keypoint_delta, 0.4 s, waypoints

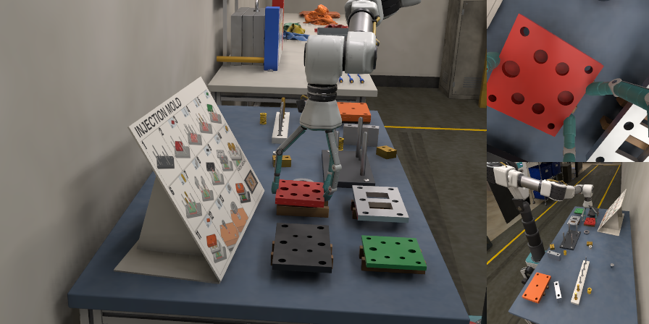R 163 484 1203, 1 100 0, 100 -1 -9, 85, tips 0 -90 197, 20 17 198, -25 17 198. Base. Camera 532, 0 33 94, 100 -1 0

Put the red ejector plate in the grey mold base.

R538407622515499498485500501t500538505i495473495m504477496 B500500500
